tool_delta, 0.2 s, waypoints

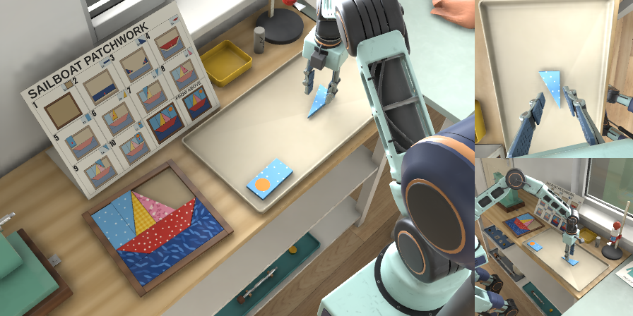R 201 1117 961, 0 100 0, 84 0 -54, 46. Base. Camera 1177, -1 83 56, 100 1 0

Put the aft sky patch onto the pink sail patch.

R501502518 B500500500
